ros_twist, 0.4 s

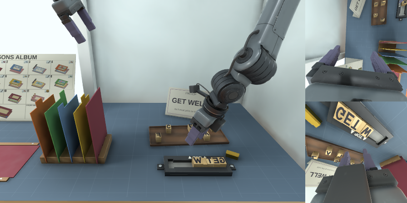R 72 -299 74, 32 18 -93, -48 88 1, 42. L 372 2 372, 13 -45 -89, -88 36 -31, 94. Base. Camera -403 -20 442, 87 -25 -41, -28 -96 0

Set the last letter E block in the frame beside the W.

right_twist: {linear: {x: 0.102, y: -0.036, z: 0.000}, angular: {x: 0.00, y: 0.00, z: -1.56}}
right_gripper: {position: 0.042}
left_twist: {linear: {x: 0.000, y: 0.000, z: 0.000}, angular: {x: 0.00, y: 0.00, z: 0.00}}
left_gripper: {position: 0.094}
cmd_vel: {linear: {x: 0.000, y: 0.000}, angular: {z: 0.000}}
